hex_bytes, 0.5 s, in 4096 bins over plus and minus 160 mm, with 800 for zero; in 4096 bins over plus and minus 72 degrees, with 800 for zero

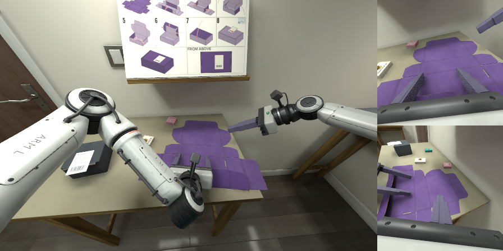R 186 369 411, -73 61 30, 43 6 90, 0. L 18 440 313, 9 52 85, 99 0 -10, 100. Base. Camera 458, 0 65 76, 100 0 0

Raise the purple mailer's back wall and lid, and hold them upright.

783A41A557F9802801FFF800800800800800800380800800800
